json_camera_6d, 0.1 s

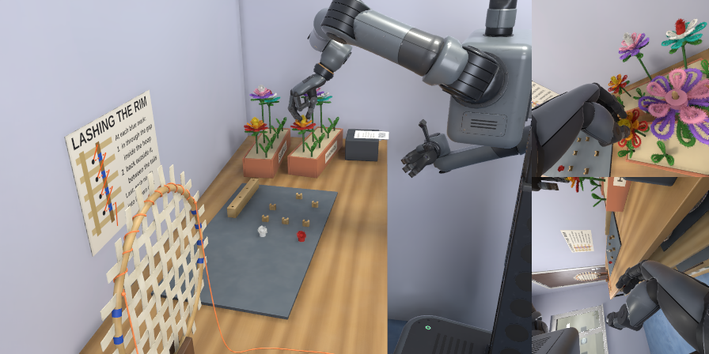R 466 -66 1434, -11 -3 -99, -80 59 7, 50, tips 17 13 124, 27 79 125, 6 80 125, -16 80 121. L 119 -196 1506, 5 91 40, 99 -9 8, 12, tips 17 -32 123, 25 -62 125, 6 -60 124, -14 -42 57. Base. Camera 1491, -5 -91 -41
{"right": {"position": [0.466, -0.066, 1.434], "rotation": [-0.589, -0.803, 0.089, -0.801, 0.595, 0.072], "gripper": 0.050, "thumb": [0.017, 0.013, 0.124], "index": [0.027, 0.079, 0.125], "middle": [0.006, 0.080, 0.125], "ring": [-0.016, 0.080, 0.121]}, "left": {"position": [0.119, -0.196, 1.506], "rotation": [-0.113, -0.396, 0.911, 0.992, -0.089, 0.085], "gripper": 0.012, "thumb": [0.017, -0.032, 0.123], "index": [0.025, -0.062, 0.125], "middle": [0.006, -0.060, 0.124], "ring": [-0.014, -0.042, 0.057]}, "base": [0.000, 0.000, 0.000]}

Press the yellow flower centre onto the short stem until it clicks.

{"right": {"position": [0.466, -0.066, 1.434], "rotation": [-0.588, -0.804, 0.089, -0.801, 0.594, 0.072], "gripper": 0.050, "thumb": [0.017, 0.013, 0.124], "index": [0.027, 0.079, 0.125], "middle": [0.006, 0.081, 0.125], "ring": [-0.016, 0.080, 0.121]}, "left": {"position": [0.119, -0.190, 1.509], "rotation": [-0.113, -0.396, 0.911, 0.992, -0.089, 0.084], "gripper": 0.000, "thumb": [0.021, -0.058, 0.113], "index": [0.024, -0.046, 0.119], "middle": [0.006, -0.049, 0.119], "ring": [-0.013, -0.042, 0.057]}, "base": [0.000, 0.000, 0.000]}
